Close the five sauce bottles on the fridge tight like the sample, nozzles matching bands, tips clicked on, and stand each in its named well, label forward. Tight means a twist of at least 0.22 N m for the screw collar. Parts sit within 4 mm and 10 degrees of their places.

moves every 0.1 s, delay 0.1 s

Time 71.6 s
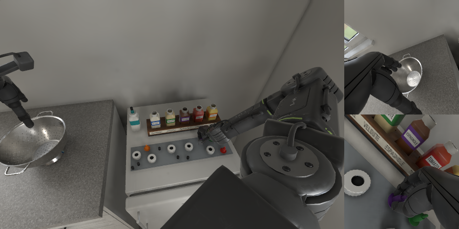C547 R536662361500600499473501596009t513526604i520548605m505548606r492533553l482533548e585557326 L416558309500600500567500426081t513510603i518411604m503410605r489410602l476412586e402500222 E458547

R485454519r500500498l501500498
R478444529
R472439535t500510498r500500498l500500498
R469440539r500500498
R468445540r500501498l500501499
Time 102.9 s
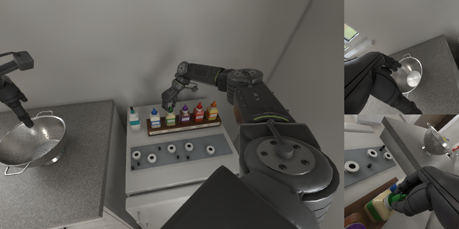C547 R495632387500600500414500448011t513526605i520550606m505549606r492536547l482535543e551566341 L416557309500600500567500426081t513510603i518411604m503410605r489410602l476412586e403500222 E458547

R500488498t500498500i500503500m500503500
R499476498t500497500i500503500m500503500
R498464496t500492500i500508500m500509500r500500502l500500501
R496461493t500488500i500512500m500513500r500499503l500498504
R487477482t500485500i500516500m500517500r500498506
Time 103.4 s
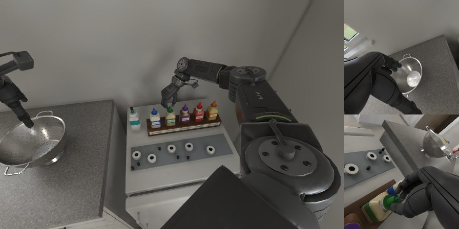C547 R495626386500600500415500447020t513522605i520555606m505554606r492536547l482535543e553563341 L416557309500600500567500426081t513510603i518411604m503410605r489410602l476412586e403500221 E458547

R477499471500501500500t500488500i500513500m500513500l500499502
R466523459m500508499r500500503l501500501e499506500
R459538452r500500502l501500501e493511500
R455546447r500500502
R454549445l500500501
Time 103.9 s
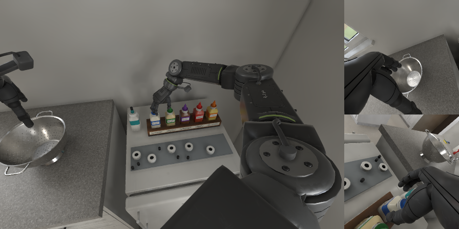C547 R483629372501600500415501448054t513506605i520572606m505573605r492534554l482533548e554564341 L416557309500600500567500426081t513510603i518411604m503410605r489410602l476412586e403500222 E458547

R454549444500501501500r500500501l500500501
R454549444l500500502e472524499
R455548446e467524498
R458545449e464524497
R467536459e469521496
